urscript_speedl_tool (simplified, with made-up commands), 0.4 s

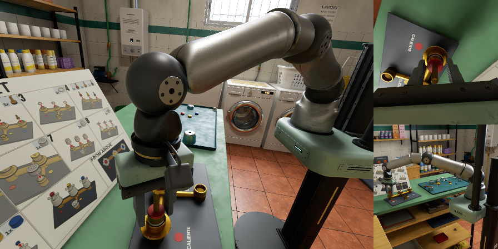R -33 267 225, 0 100 0, -87 0 -49, 40. Base. Camera 1210, 3 39 92, 100 -8 0

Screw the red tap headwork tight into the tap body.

speedl(in_tool([0.000, 0.000, -0.001, 0.00, -0.01, -2.07]), a=5)
rq_move(161)
set_base([0.000, 0.000, 0.000])
